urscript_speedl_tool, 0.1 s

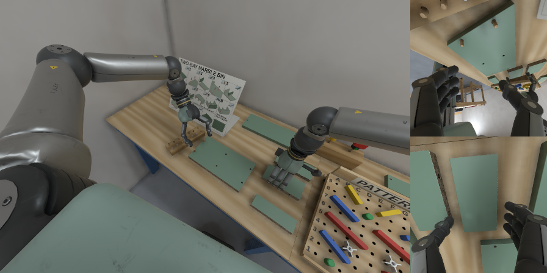R 314 586 282, 1 100 -1, -61 0 -79, 95, tips 0 -57 145, 23 56 147, 0 56 147, -23 56 147. L -26 509 414, 38 76 -52, 91 -21 36, 75, tips 0 48 145, 23 -45 147, 0 -45 147, -23 -45 147. Base. Camera 636, 0 77 64, 100 0 0

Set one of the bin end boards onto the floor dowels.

speedl(in_tool([0.000, -0.006, 0.066, 0.00, 0.00, 0.00]), a=5) # right
rq_move(62) # right
set_thumb([0.000, 0.000, 0.000]) # right
set_index([0.000, 0.000, 0.000]) # right
set_middle([0.000, 0.000, 0.000]) # right
set_ring([0.000, 0.000, 0.000]) # right
speedl(in_tool([0.000, 0.000, 0.000, 0.00, 0.00, 0.00]), a=5) # left
rq_move(103) # left
set_thumb([0.000, 0.000, 0.000]) # left
set_index([0.000, 0.000, 0.000]) # left
set_middle([0.000, 0.000, 0.000]) # left
set_ring([0.000, 0.000, 0.000]) # left
set_base([0.000, 0.000, 0.00])
